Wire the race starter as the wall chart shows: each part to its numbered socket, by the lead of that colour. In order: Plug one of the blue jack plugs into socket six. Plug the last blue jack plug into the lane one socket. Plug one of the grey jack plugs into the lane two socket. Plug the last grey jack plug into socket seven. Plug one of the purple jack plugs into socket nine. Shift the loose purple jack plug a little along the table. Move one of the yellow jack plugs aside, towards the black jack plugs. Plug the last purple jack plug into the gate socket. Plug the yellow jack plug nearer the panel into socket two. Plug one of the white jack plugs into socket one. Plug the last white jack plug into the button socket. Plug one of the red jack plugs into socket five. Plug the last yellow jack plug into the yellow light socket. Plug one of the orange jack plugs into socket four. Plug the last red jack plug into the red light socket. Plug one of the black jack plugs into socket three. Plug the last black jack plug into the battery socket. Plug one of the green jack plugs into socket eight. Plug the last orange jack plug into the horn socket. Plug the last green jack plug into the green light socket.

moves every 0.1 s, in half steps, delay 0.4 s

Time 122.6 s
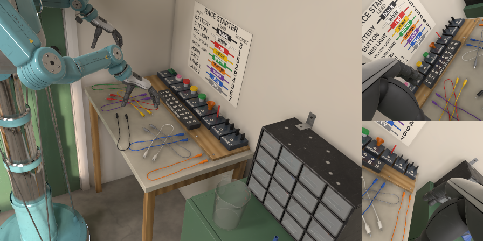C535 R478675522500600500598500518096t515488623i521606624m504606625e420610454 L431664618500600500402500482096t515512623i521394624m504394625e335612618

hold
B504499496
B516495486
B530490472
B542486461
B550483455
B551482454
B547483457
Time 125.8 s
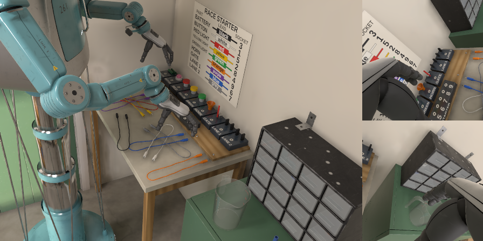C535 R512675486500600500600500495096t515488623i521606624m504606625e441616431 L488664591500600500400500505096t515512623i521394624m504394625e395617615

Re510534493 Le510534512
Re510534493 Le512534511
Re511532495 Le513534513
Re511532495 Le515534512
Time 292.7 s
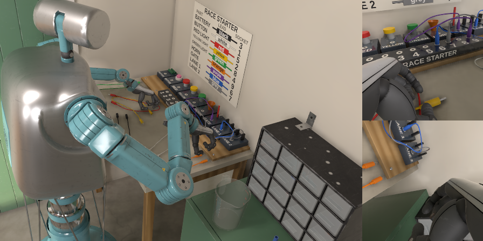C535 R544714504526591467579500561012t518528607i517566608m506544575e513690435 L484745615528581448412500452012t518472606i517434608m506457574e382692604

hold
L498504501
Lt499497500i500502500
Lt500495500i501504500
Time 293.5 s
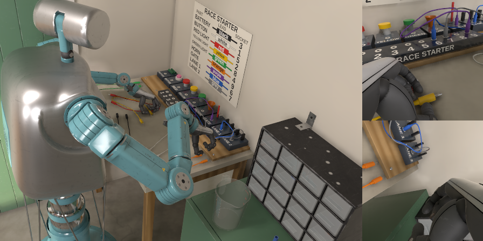C535 R544714504526591467579500561012t518528607i517566608m506544575e513690435 L485748613528581448412500452011t518471606i518435607m506457574e384695602

Lt499498500i500504500
Lt499497500i500504500
Lt499501500i500504500
Lt500499499i501502499m500500499
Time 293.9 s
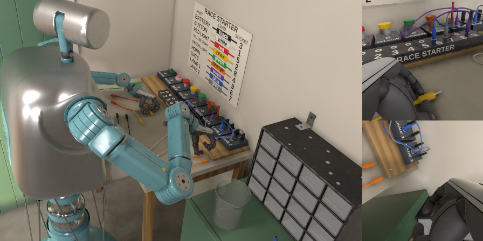C535 R544714504526591467579500561012t518528607i517566608m506544575e513690435 L485748613528581448412500452004t518467606i518440607m507457574e384695602

Lt500495497i501505497m500500497
Lt500491496i501507496
Lm500500497
Lt501491496i502508496m500500497
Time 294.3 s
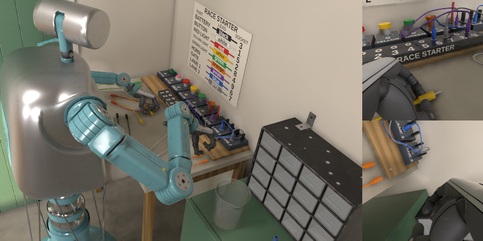C535 R544714504526591467579500561012t518528607i517566608m506544575e513690435 L485748613529581448412500452002t518467606i518443608m507457574e384695602

Lm500500497
Lm500500497
Lm500500497
L502500499
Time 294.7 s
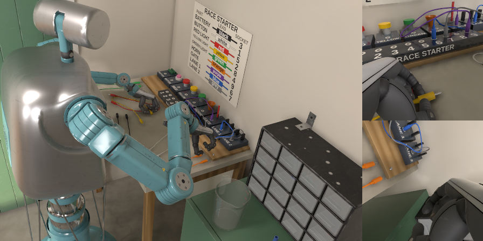C535 R544714504526591467579500561012t518528607i517566608m506544575e513690435 L485749613528581448412500452000t518465605i519444607m507457571e384695602

L502492499i500509495m500500497
L500482500
L503462505t500494498i500506497m500499497
L505440508503502501500t500497499i501504498
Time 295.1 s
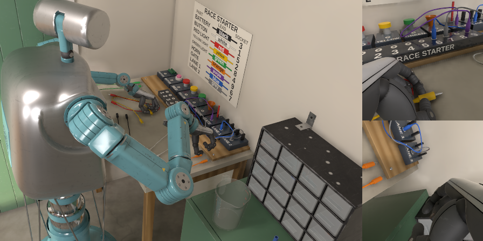C535 R544714504526591467579500561012t518528607i517566608m506544575e513690435 L485749613528581448412500452000t518465605i520443607m507456567e384695602

L515418516517506508500
L522408524535512518500t501496498
L530408531549516523500t501494498i501505498
L532414534556516523500t501493497i501506497
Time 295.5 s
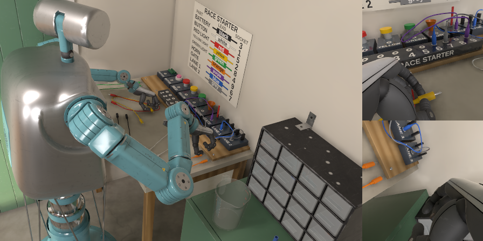C535 R544714504526591467579500561012t518528607i517566608m506544575e513690435 L486743614528581449412500452000t518465606i519444607m507456563e383693604

L531426537559516521500t500495498m500499500
L533438536561516520500t500497499i500504498
L533450536562518519500
L532460534563518516500t500496498
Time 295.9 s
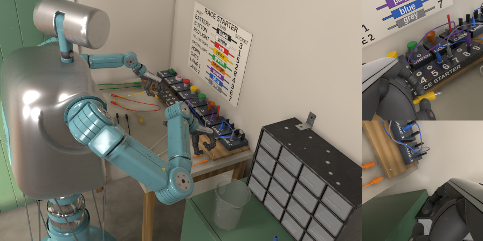C535 R544714504526591467579500561012t518528607i517566608m506544575e513690435 L490724620513595472408501461000t518465606i519444608m507455563e389684611

L530472535563518512500i501504498
L530482535563518509500
L530494535564518506500
L527508535564518503500t501495497i501505497
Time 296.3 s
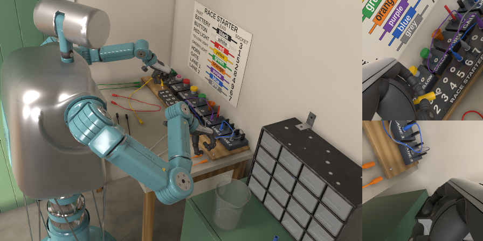C535 R544714504526591467579500561012t518528607i517566608m506544575e513690435 L496712630497599517404502474001t518465606i519444608m507455563e402678614

L526532536563518502500t501494497i501506496
L523554532558518501500t501493497i501507496
L517568522538512499500t501492496i502508495
L510570512516506499500t501491495i502509495
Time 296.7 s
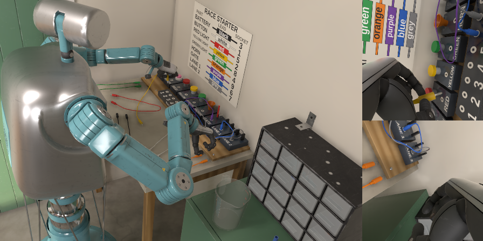C535 R544714504526591467579500561012t518528607i517566608m506544575e513690435 L503708639497580560401505488001t517465606i519443608m507455563e408678614

L504556507t501491496
L499536503t501490496
L498516501t500493497i500507497
Lt500496498i500505498
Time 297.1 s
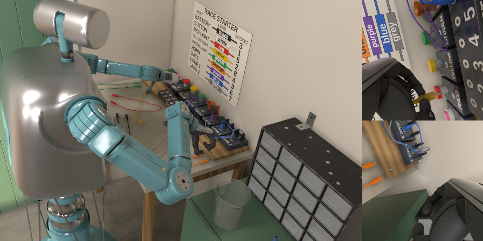C535 R544714504526591467579500561012t518528607i517566608m506544575e513690435 L507718646504554584400506500001t518465606i519444608m507455563e410684610

hold
hold
hold
hold
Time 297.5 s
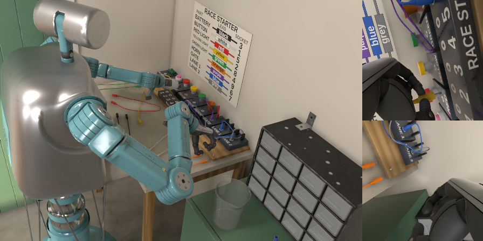C535 R544714504526591467579500561012t518528607i517566608m506544575e513690435 L508725647504554584400506501001t517465606i518444608m507455563e410687608

hold
hold
L499502498t501495498i501505497e501494504
L499506496
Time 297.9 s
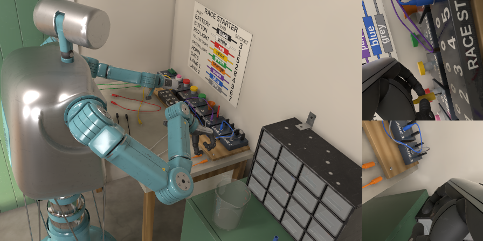C535 R544714504526591467579500561012t518528607i517566608m506544575e513690435 L508725647504554584400506501001t517465606i518444608m507455563e410687608

L499508496498500501500
L499512496
L499514498498500501500
L499514498
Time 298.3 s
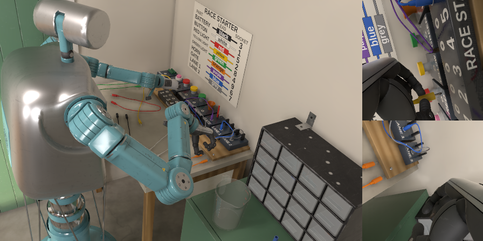C535 R544714504526591467579500561012t518528607i517566608m506544575e513690435 L508725647504554584400506501001t517465606i519444608m507455563e410687608

L500510500
L500508500
L500506500
L500508500
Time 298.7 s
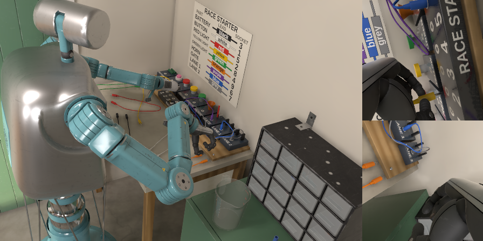C535 R544714504526591467579500561012t518528607i517566608m506544575e513690435 L507728646504555584400506501001t518465606i519444608m507455563e410687608

L500510500
L500510500
L499510498
L499512498t501493497i501507496
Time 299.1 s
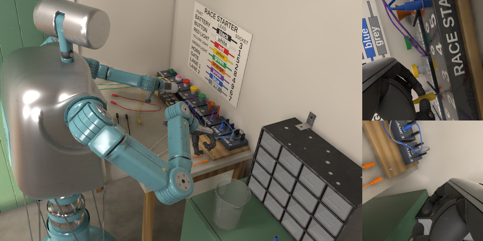C535 R544714504526591467579500561012t518528607i517566608m506544575e513690435 L507730646504555584400506501001t518465606i519444608m507455563e411688607

L500512500t501492497
Lt502491496i502509495
L498504501t502490495i502510494
Lt502488494i502511493
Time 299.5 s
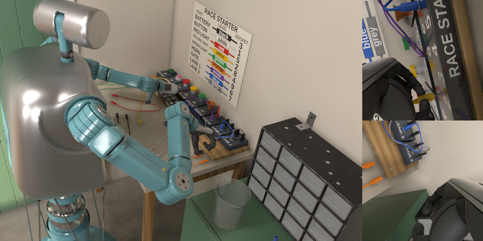C535 R544714504526591467579500561012t518528607i517566608m506544575e513690435 L507731646504555584400506501001t517465606i519444608m507455563e411689606

Li502512493
hold
Li501512493
L496506501499500503500
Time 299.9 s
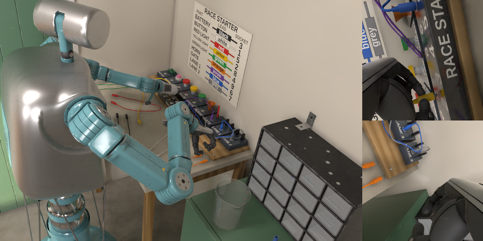C535 R544714504526591467579500561012t518528607i517566608m506544575e513690435 L507732646504555584400506501001t517465606i519444608m507455563e411689606

Lt503487493i497513492
L498506501t505486492i501515490
L498512501t504485492
L497516502i501516489
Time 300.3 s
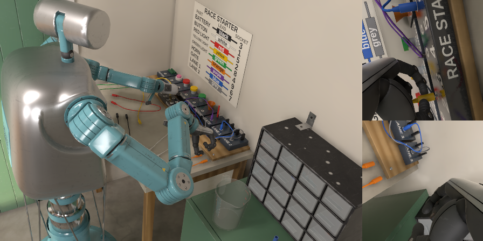C535 R544714504526591467579500561012t518528607i517566608m506544575e513690435 L508732646504555583400506501000t516464606i522443609m507455563e411689606

L498518501i503515490
L497522499
L496526498
L494526499
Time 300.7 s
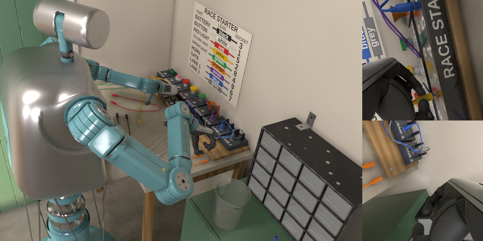C535 R544714504526591467579500561012t518528607i517566608m506544575e513690435 L507733646504555584400505501000t516464606i518443608m507455563e411689606

L494526499
hold
hold
L498510501
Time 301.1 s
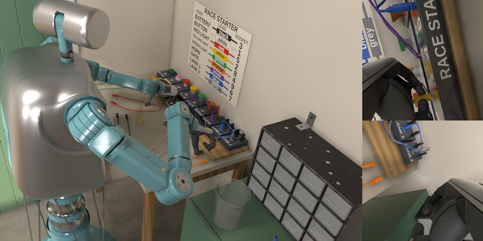C535 R544714504526591467579500561012t518528607i517566608m506544575e513690435 L507734646504555584400506501000t516464605i519443609m507455563e411690605

L501498502
L501496502
hold
Lt504486493
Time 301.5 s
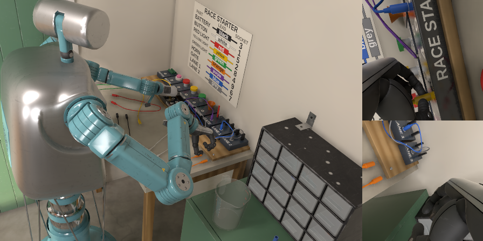C535 R544714504526591467579500561012t518528607i517566608m506544575e513690435 L507735646504555584400506501000t516464605i519443609m507455563e411690605

Lt504491496i502511493m500500499
Lt503494497i501508495
hold
Lt501496498i498506496
Lt501499500i501501500
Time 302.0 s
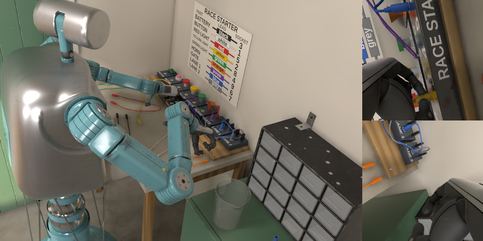C535 R544714504526591467579500561012t518528607i517566608m506544575e513690435 L507734646504555583400505501000t517464606i519443609m507455563e411690605

Lt500501500i502499500m500500501
Lt500502500i502498500
Lt500503501i501497500
Lt501503501i501497500
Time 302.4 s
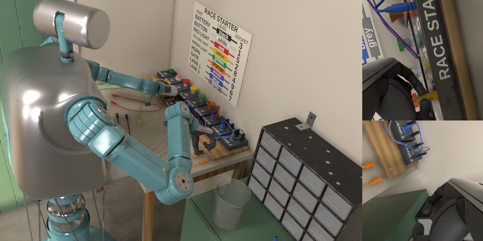C535 R544714504526591467579500561012t518528607i517566608m506544575e513690435 L507734646504555583400505501001t518465606i519443608m507455562e411690605

Lt500507500i500492500m500501503
Lt499504500i498493500m500502507
Li497496500m500502507
Lm500501507
